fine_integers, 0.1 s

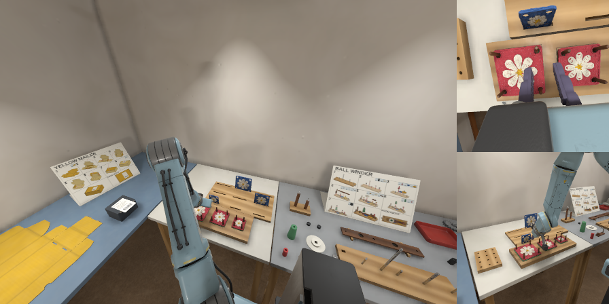R 325 -439 115, -2 -60 -80, -99 -7 7, 30. Base. Camera -30 99 817, 30 -82 -50, -94 -34 0
32479,-43877,11470,19258,-17500,5600,2999,0,0,0

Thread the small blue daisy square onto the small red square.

32087,-46403,11486,18471,-20864,5272,3000,12,-5,-1
